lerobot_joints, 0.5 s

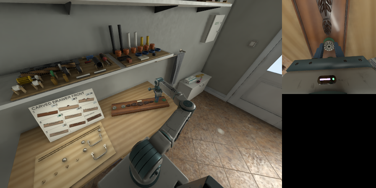R joints 92 91 88 77 -90 88 -76, 407 -511 58, 0 1 -100, 87 -50 0, 34. Torso joints 594. Base. Camera -14 94 773, 55 -50 -67, -67 -74 0
{"j1.pos": 92.5, "j2.pos": 91.0, "j3.pos": 87.8, "j4.pos": 76.6, "j5.pos": -90.0, "j6.pos": 87.8, "j7.pos": -75.9, "grip.pos": 31, "t1.pos": 594.0, "forward.pos": 0.0, "left.pos": 0.0, "turn_left.pos": 0.0}

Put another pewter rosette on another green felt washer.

{"j1.pos": 92.4, "j2.pos": 93.0, "j3.pos": 87.4, "j4.pos": 76.2, "j5.pos": -91.8, "j6.pos": 86.9, "j7.pos": -76.1, "grip.pos": 21, "t1.pos": 594.6, "forward.pos": 0.0, "left.pos": 0.0, "turn_left.pos": 0.0}
